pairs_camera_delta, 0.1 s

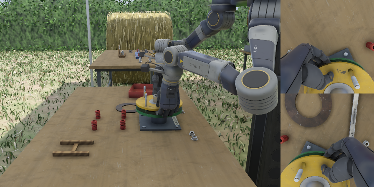R 69 5 1124, -16 80 -58, 5 60 80, 12, tips 16 39 122, 22 67 126, 4 64 126, -13 66 123, -27 69 109. L 73 54 960, -21 37 91, -9 -93 36, 12, tips 16 -37 122, 21 -66 126, 4 -64 125, -13 -66 122, -27 -71 109. Base. Camera 424, -1 -96 -28

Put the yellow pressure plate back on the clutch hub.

R: position x=+0 y=-1 z=+1 rotation rx=+0.2 ry=+0.2 rz=-0.4 grip=+1 thumb thumb_x=+0 thumb_y=+0 thumb_z=+0 index index_x=+0 index_y=-2 index_z=+0 middle middle_x=+0 middle_y=-1 middle_z=-1 ring ring_x=+0 ring_y=-1 ring_z=+0 little little_x=+0 little_y=+0 little_z=+0 | L: position x=+0 y=+1 z=-1 rotation rx=+0.2 ry=-0.2 rz=-0.5 grip=+1 thumb thumb_x=+0 thumb_y=+0 thumb_z=+0 index index_x=+0 index_y=+2 index_z=+0 middle middle_x=+0 middle_y=+0 middle_z=+0 ring ring_x=+0 ring_y=+0 ring_z=+0 little little_x=+0 little_y=+0 little_z=+0 | base forward=+0 left=+0 turn_left=+0.0
